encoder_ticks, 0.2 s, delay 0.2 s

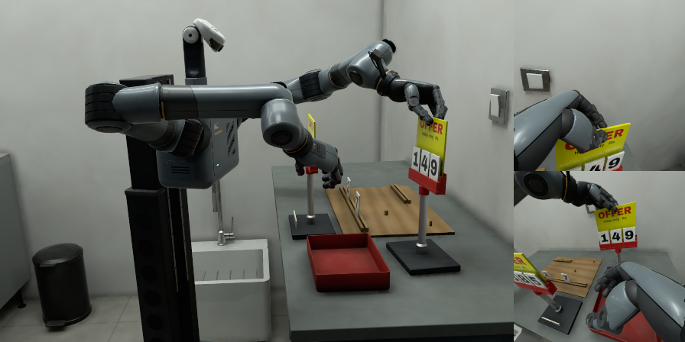R joints 70 118 -63 120 153 -56 7, 447 -274 1086, -32 64 -70, 94 31 -15, 40, tips 17 18 124, 26 75 125, 6 75 124, -15 75 121. L joints 101 25 -62 58 -122 55 -83, 706 -188 1196, 31 -68 -67, -94 -34 -9, 0, tips 17 -38 123, 24 -54 124, 6 -52 124, -13 -51 120. Torso joints 606. Base. Camera 640 -1351 1384, -28 92 -26, 96 28 -5
2841,3389,1326,3410,3791,1408,2133,40,17,18,124,26,75,125,6,75,124,-15,75,121,3192,2329,1344,2708,665,2679,1102,0,17,-38,123,24,-54,124,6,-52,124,-13,-51,120,606,0,0,2048

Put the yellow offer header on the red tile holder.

2841,3389,1326,3410,3791,1408,2133,39,17,19,123,26,74,125,6,74,124,-15,75,121,3197,2324,1328,2722,640,2685,1128,0,19,-61,114,23,-41,118,6,-45,120,-13,-47,119,606,0,0,2048
